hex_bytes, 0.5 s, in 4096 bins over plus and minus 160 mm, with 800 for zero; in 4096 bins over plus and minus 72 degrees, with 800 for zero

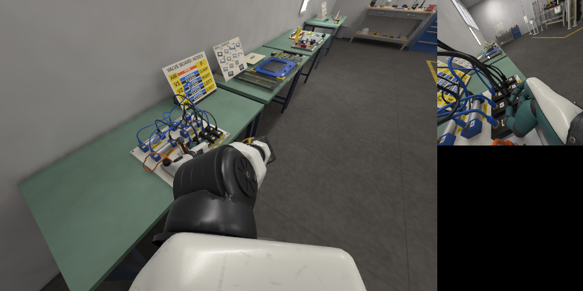R -113 597 541, -30 47 83, 94 0 35, 1, tips 18 35 105, 19 57 108, 7 45 63, -10 43 56, -22 41 51. Base. Head -85 49. Camera 680, 0 76 65, 100 0 0

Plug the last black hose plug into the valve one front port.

76681784880477C801FF2800800800800800800800800800800800800800800800800800800800800
